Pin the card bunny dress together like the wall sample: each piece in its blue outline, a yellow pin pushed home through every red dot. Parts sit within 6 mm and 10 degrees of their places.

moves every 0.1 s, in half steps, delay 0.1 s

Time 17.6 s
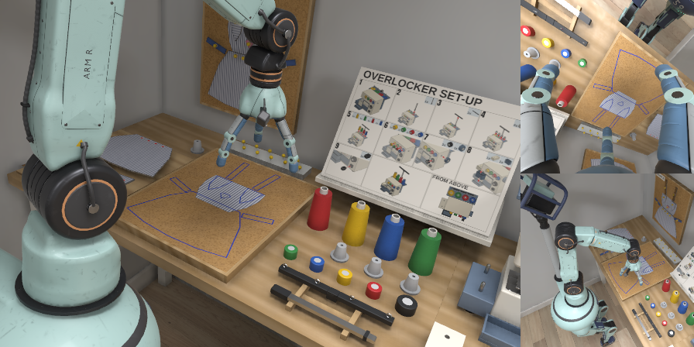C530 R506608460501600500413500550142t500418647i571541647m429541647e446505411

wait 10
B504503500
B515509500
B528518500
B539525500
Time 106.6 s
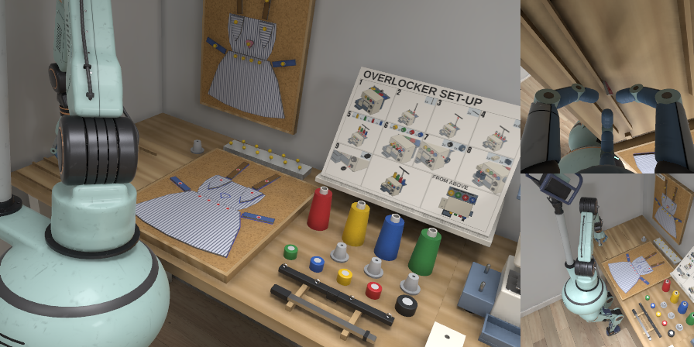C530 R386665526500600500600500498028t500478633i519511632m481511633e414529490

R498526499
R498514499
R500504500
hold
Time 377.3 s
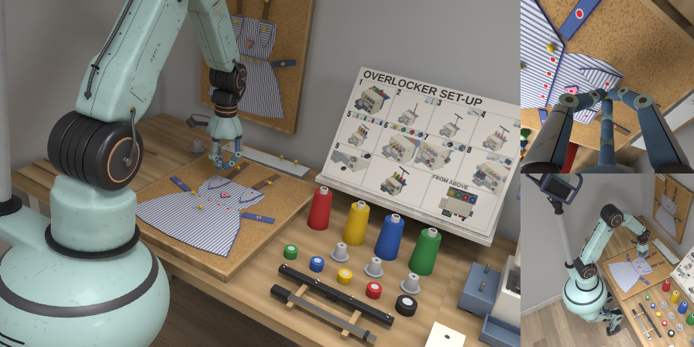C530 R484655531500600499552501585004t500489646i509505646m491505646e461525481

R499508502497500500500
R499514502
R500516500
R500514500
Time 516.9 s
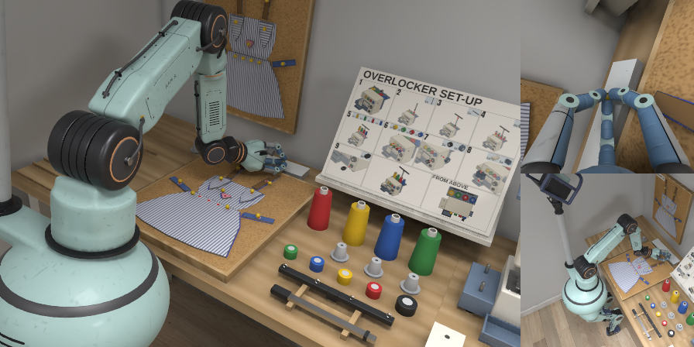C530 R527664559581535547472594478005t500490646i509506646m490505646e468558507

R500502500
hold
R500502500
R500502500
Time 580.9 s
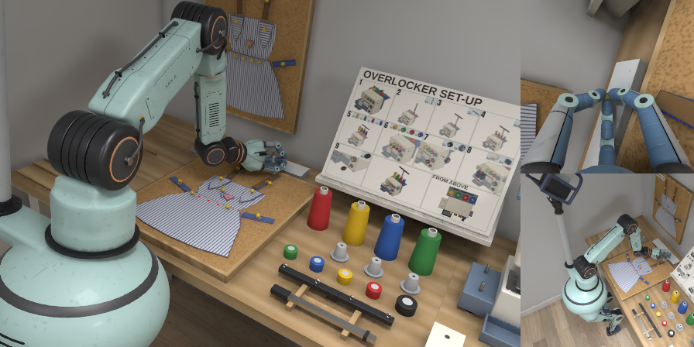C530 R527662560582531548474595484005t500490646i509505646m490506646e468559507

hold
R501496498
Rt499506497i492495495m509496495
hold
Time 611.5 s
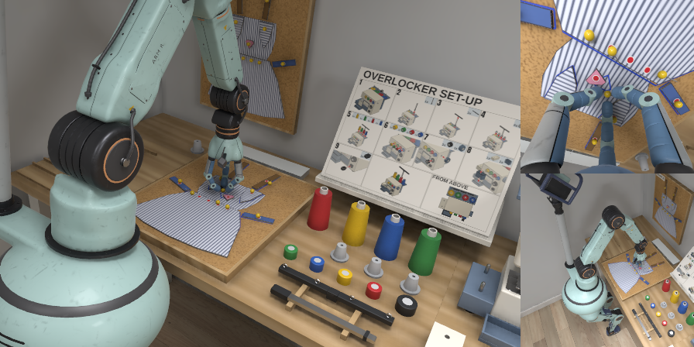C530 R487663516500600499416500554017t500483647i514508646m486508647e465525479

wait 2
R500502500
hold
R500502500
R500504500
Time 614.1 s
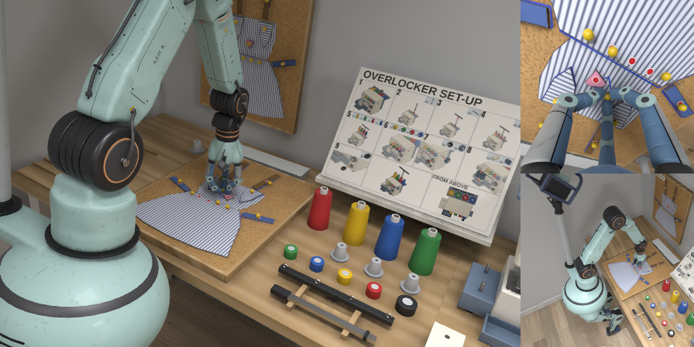C530 R487665516500600500416500554009t500489647i511506647m489507647e466526480

Rt500501500i500499500m501500500
Rt500503498i496497497m504497497
R500504500500498500500t500506496i492495494m509495494
Rt500507496i490495494m510494494
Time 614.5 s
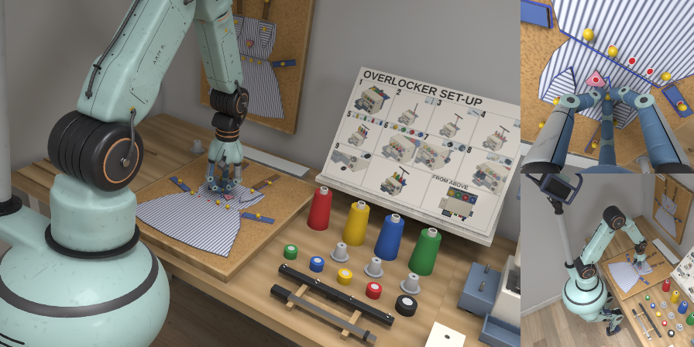C530 R487665516500600500415500553006t500490646i510505646m490506646e466526480

Rm509495495
hold
hold
R500498500
R500492500
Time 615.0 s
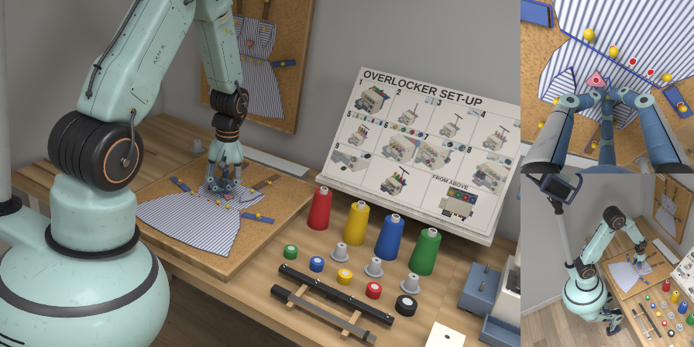C530 R487665516500600500415500553005t500490646i509505646m490506646e465526480

R498480499
R498468499
R500464500
R500470500
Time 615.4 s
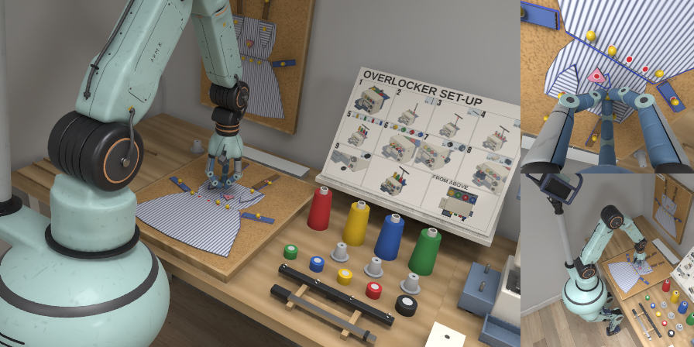C530 R487659516500600500415500553005t500490646i509506646m490506646e463522476

R502482501
hold
hold
hold
R507496508504494495500
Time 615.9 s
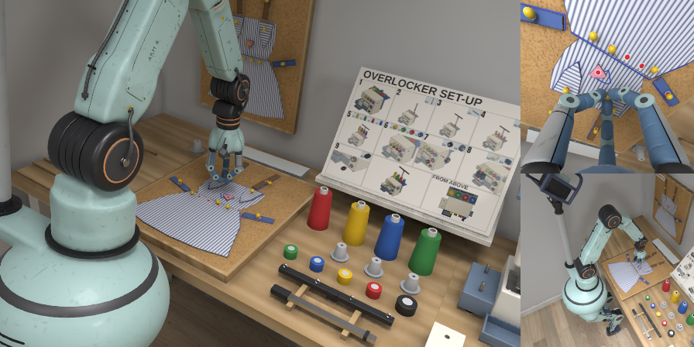C530 R487656516500600500415500553005t500490646i509506646m490506646e462521475

R515492517507488488500
R523488526509482482500
R528484532510476477500
R530484533511474476500
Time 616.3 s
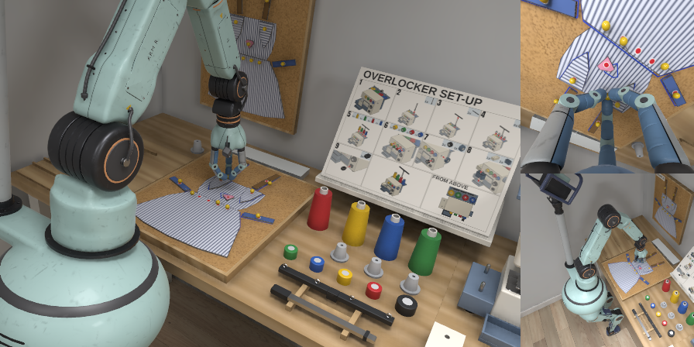C530 R491654520510599506410506544005t500490646i509506646m490506646e461520474

R531484532510476475500
R531486532508476473500
R530490533509476472500
R530492533506476472500
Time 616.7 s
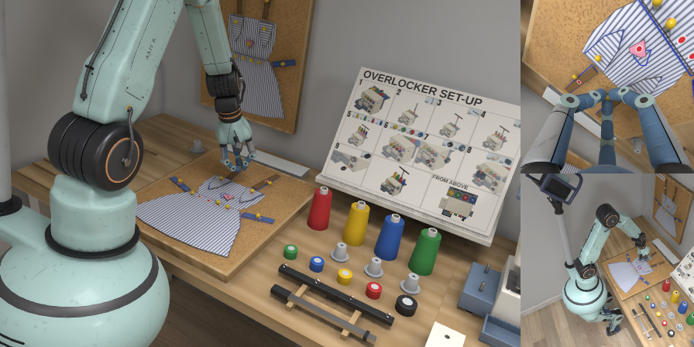C530 R498651528527595516406522527005t500490646i509505646m490506646e459520474

R531494532505478471500
R531496532506478469500
R528498532505478471500
R530500533503478470500
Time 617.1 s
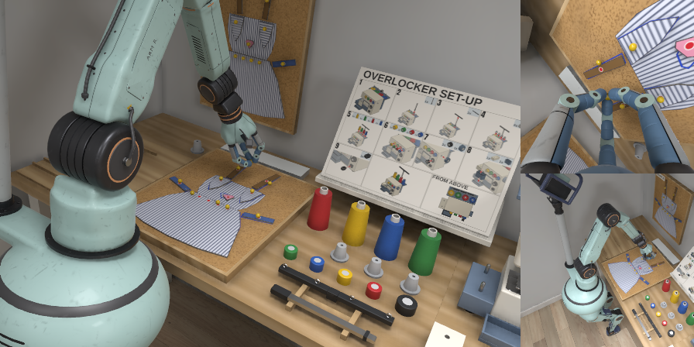C530 R505650535543587525409541513005t500490646i509505646m490506646e459522478

R530502533504480468500
R530504533503482467500
R527506534502482468500
R527510534500482467500
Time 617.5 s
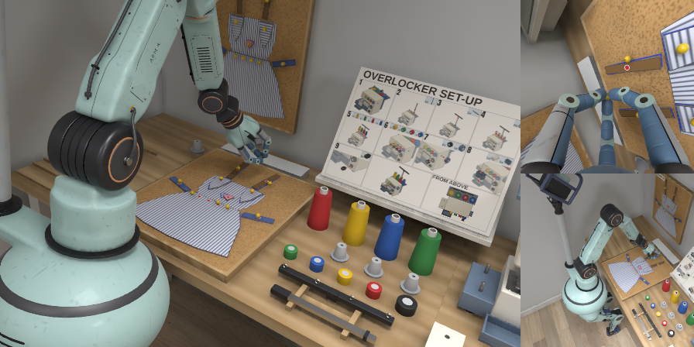C530 R512650542557575534420560501005t500490646i509505646m490506646e461527485

R530512533501482466500
R530514530501484466500
R528516529500486464500
R527518531498488466500
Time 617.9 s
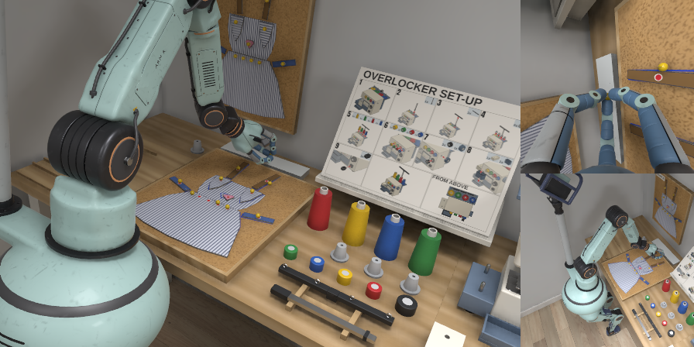C530 R519653549569559542438578492005t500490646i509505646m490506646e464537494

R527520531498488466500
R527522531497488465500
R526522528497490465500
R523518523499494472500
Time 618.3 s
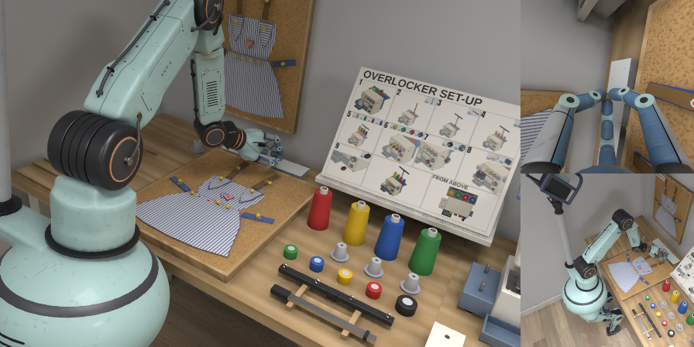C530 R525657556578541547461591486005t500490646i509505646m490506646e467550503

R515512517500496480500
R507508508499498489500
R503502502
hold
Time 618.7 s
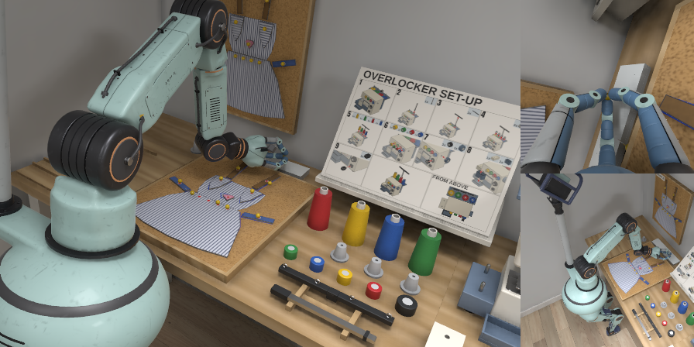C530 R528659560582531549474595484005t500490646i509506646m490506646e468556505

hold
hold
R498508499
R498514499
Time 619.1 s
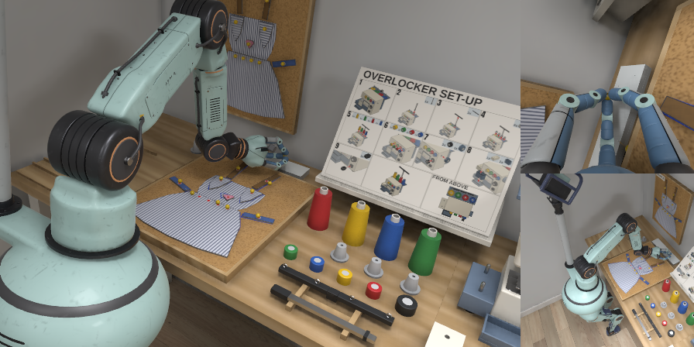C530 R528659559582531549474595484005t500490646i509505646m490506646e468556506

R498514499
R498512499
R498508499
hold
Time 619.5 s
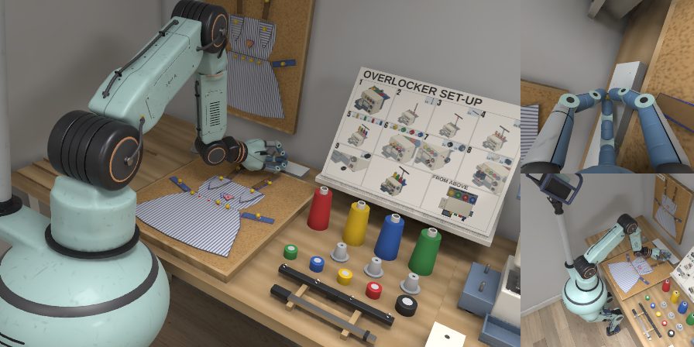C530 R527662559582531549474595484005t500490646i509505646m490506646e469559507

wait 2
R500502500
hold
R500504500
hold
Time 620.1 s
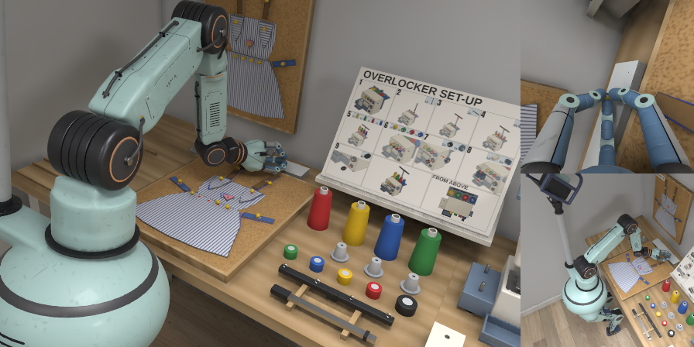C530 R527662559582531549473595484005t500490646i509506646m490506646e469559507

R500502500
R500500500i491497496m509496496
hold
hold
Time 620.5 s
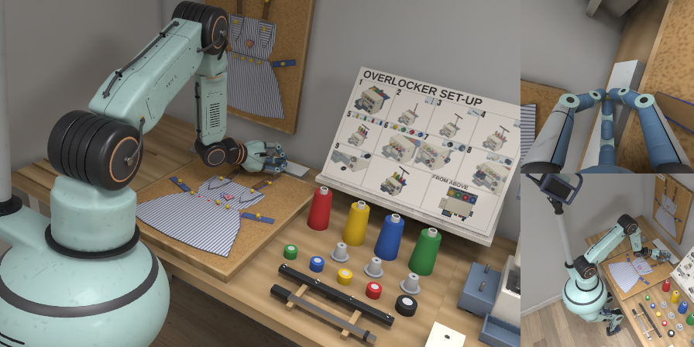C530 R527663559582531549474595484005t500490646i509506646m490506646e469559507

hold
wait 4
R500502500
hold
R500502500
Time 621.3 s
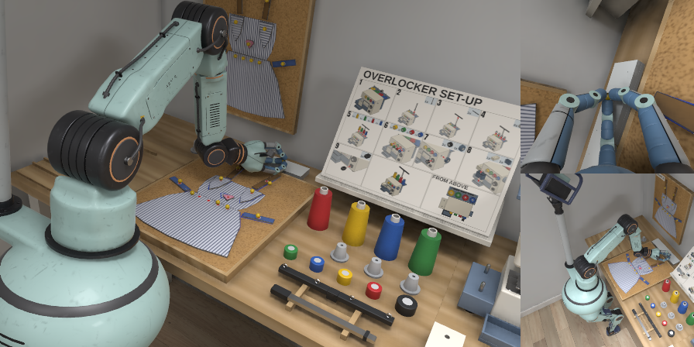C530 R527663559582531549474595484005t500490646i509506646m490506646e469559507

R500502500
R500504500
hold
R500500500
hold
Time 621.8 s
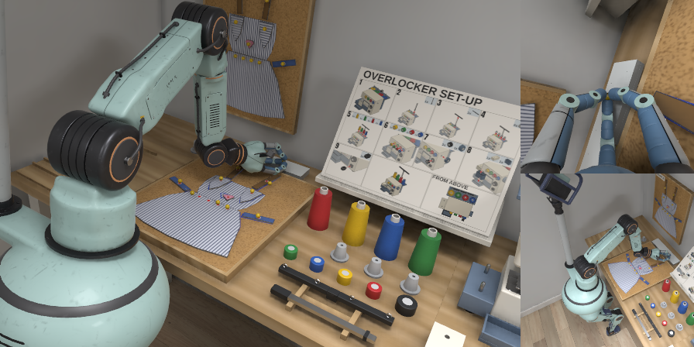C530 R527663559582531549473595484005t500490646i509505646m490506646e469559507

hold
hold
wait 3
R502500501500500503500
R502502501498500506500
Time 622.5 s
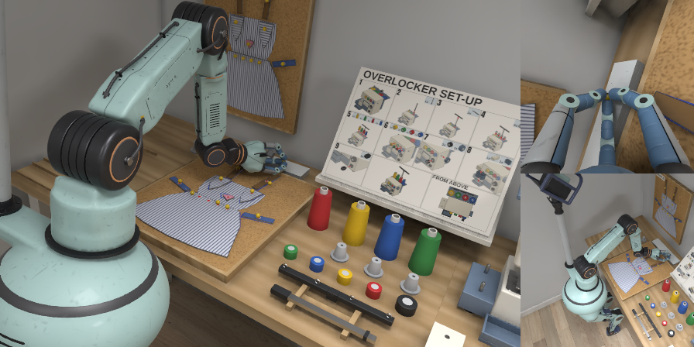C530 R527663559582531549473595484005t500490646i509506646m490506646e469559507

R500502500497500508500
R500502500497500508500i491496495m510496494
R502502501497500508500
R502500501495500506500
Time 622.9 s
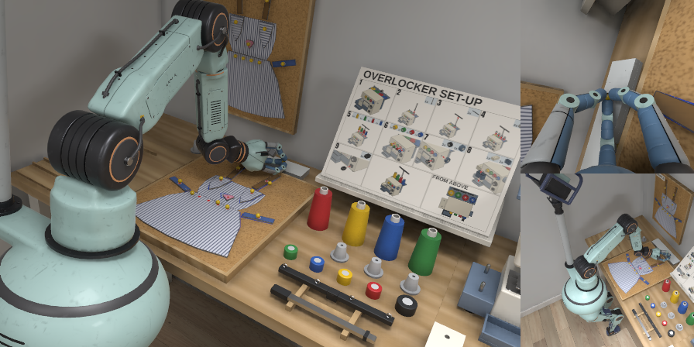C530 R527664559580537548468593482005t500490646i509506646m490506646e469557505

R500500500495500506500
R500502500497500508500
hold
R500502500
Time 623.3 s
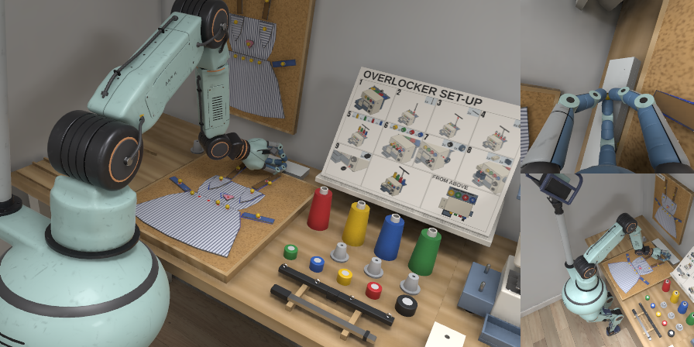C530 R527664559578542547464591479005t500490646i509506646m490506646e469555504

hold
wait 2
R500500500t500504498i493498497m506497497
R500498500t500501499i498499499m502499499
Rt500499500i501501500m499501500
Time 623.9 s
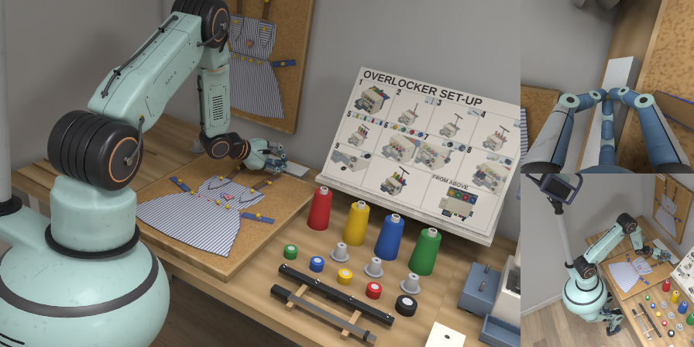C530 R527664559578542547464591479006t500490646i510506646m490506646e469555504

R498498499t500497500i503501500m497502500
R492492494t500494500i505502500m496503500
R485484491t500492500i506504500m494503500
R483468489i505503500m496502500
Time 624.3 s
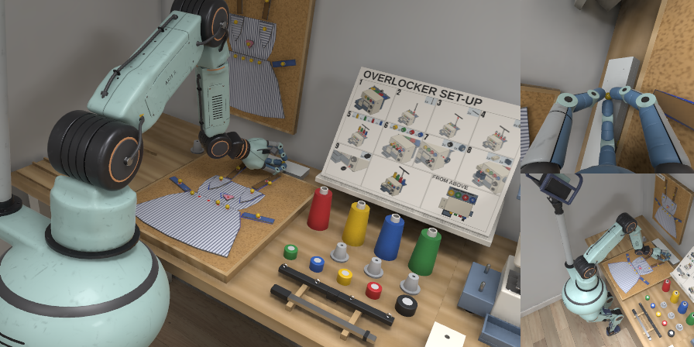C530 R526663558578542547463591479014t500486646i513507646m487508646e468553504

R482456491t500497500i502501500
R485448491504504505500
R488450493509508512500
R495468496513512520500
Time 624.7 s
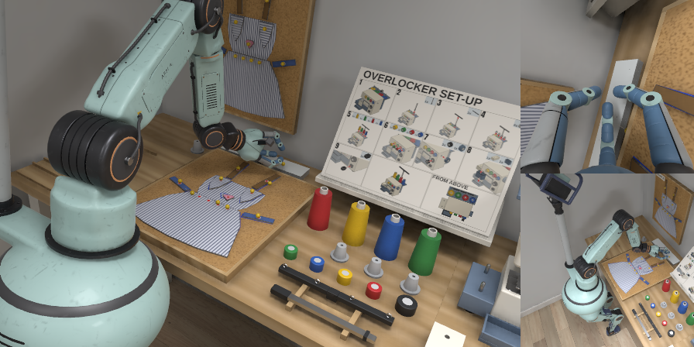C530 R523653556577543546461590482021t500481646i516509646m484510646e464543498

R502490501516514525500
R505500504518516526500
R504502501518518526500
R503500502516518528500
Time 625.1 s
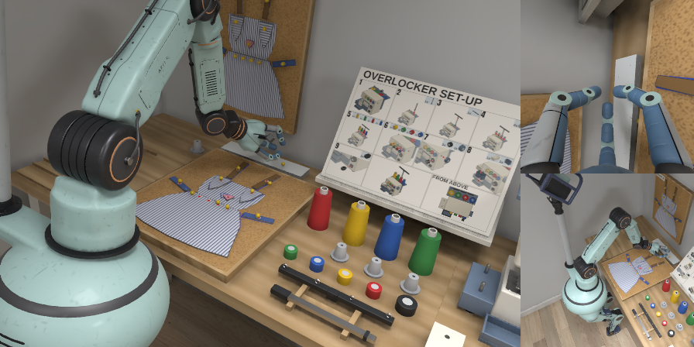C530 R523651556574552544444582497021t500481646i516509646m484510646e464539495

R503502502516518528500
R503502502516518525500
R503502502516520525500
R505502504515520527500
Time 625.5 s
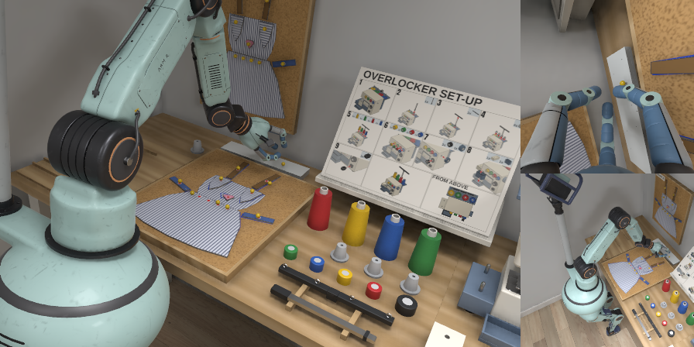C530 R523651557568561541429569516021t500481646i516509646m484510646e465536493

R506502502513520525500
R504502501513522525500
R503502502514522524500
R503502502513524523500
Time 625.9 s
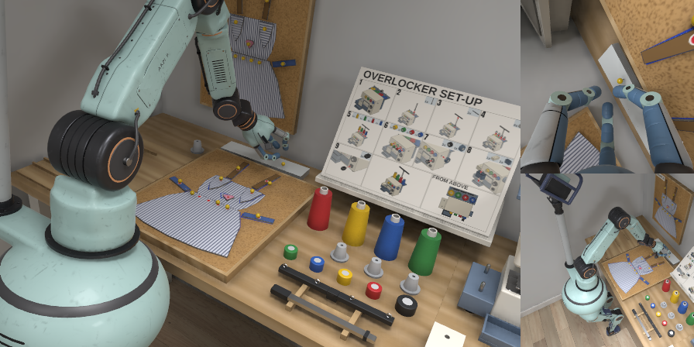C530 R524652557562569537422551535021t500481646i516509646m484510646e466535491

R504502501512524524500
R504502501512524524500
R503502502512524524500
R503504502510524523500
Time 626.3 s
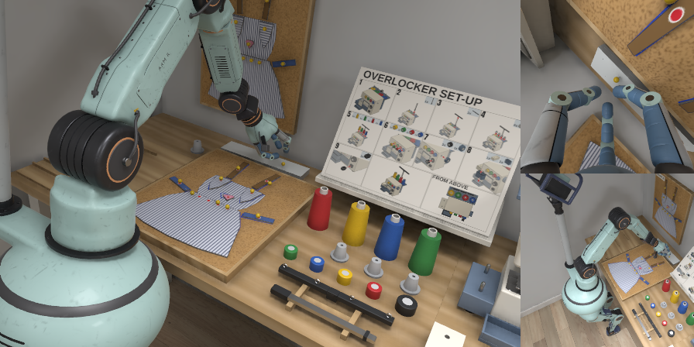C530 R525653557555576533422533553021t500481646i516509646m484510646e467535490

R504502501509526522500
R504504501509528522500
R503502502510528523500
R503502502509526522500
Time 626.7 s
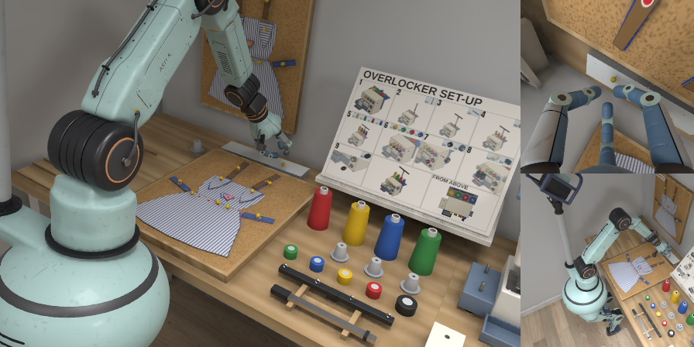C530 R525654558548583529430516570021t500481646i516509646m484510646e469535490

R503502502507528520500
R503504502507530520500
R503504502507530520500
R504504501506530522500
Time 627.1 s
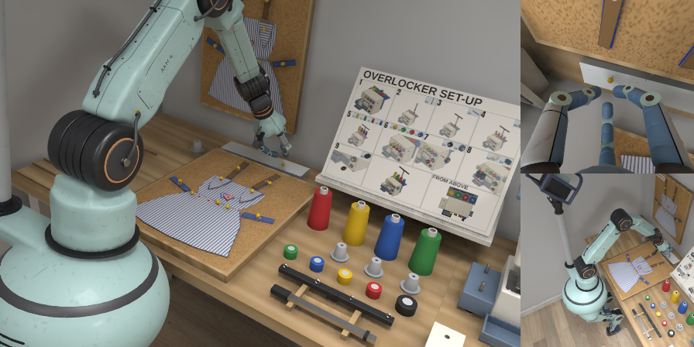C530 R526654558541588524446502584021t500481646i516509646m484510646e471537490

R503504502504530521500
R503502502505530519500
R503502502504530518500
R503504502504530518500
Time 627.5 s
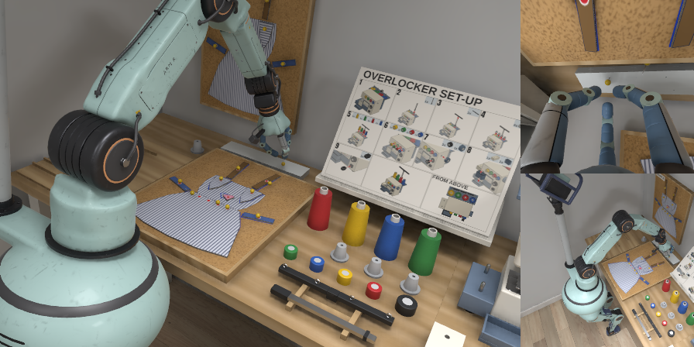C530 R527655558532593519466492594021t500481646i516509646m484510646e473539491

R503504502501530518500
R503502502501532518500
R503502502502532517500
R505502504501532516500
